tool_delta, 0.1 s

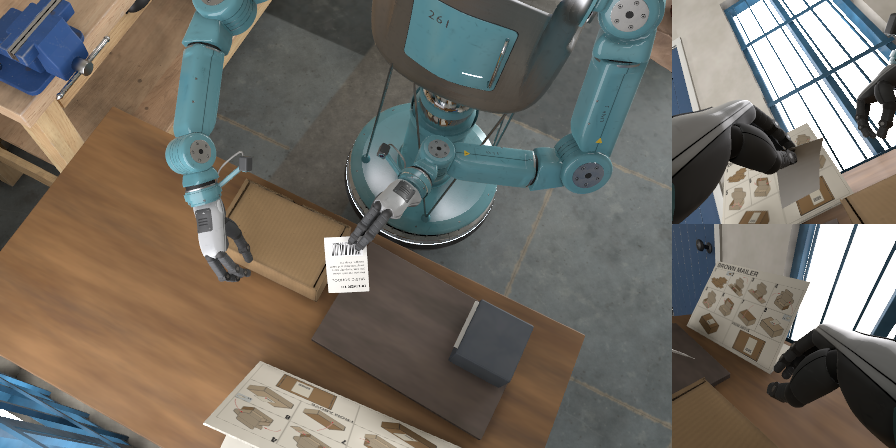R -129 1107 376, 49 82 -29, -19 -22 -96, 16, tips 15 31 124, 21 62 125, 4 63 125. L 75 1066 412, -61 50 -61, 17 84 52, 0, tips 15 -42 124, 21 -55 125, 4 -54 125. Base. Camera 1252, 3 92 38, 100 -3 0

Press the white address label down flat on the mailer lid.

R499503504499500499501t500500500i501500500m500500500 L541506511498517506500t501496499i500503499m500503499 B500500500
